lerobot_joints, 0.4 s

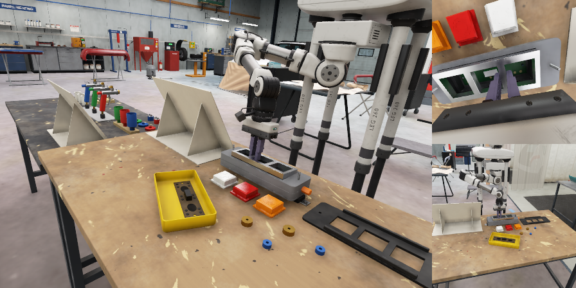R joints 69 104 -104 134 -94 67 64, 600 -27 78, 9 1 -100, 2 -100 0, 13. Torso joints 683. Base. Camera 1222 463 407, -63 -69 -36, -75 65 6
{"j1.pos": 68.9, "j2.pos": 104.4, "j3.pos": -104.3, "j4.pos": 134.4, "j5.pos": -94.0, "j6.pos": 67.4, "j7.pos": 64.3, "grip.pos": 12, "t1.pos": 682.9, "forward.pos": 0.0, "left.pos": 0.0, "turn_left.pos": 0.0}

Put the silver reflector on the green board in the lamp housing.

{"j1.pos": 66.9, "j2.pos": 103.7, "j3.pos": -104.9, "j4.pos": 131.1, "j5.pos": -89.6, "j6.pos": 69.3, "j7.pos": 61.5, "grip.pos": 7, "t1.pos": 683.0, "forward.pos": -0.1, "left.pos": -0.1, "turn_left.pos": 0.0}
